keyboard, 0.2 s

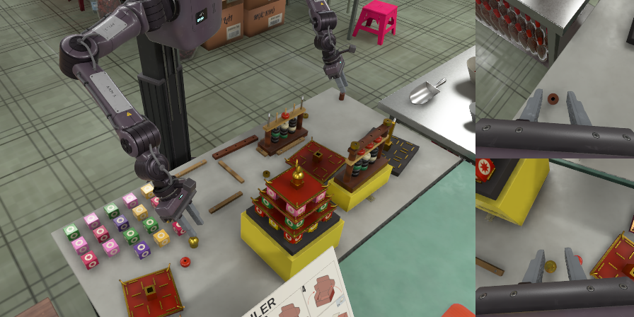R -114 878 693, 46 87 -19, -39 0 -92, 31. L 433 929 1452, 47 87 -17, -35 0 -94, 38. Base. Camera 1812, 0 67 74, 100 0 0

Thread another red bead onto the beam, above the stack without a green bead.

R> a17 f30 s25 q2
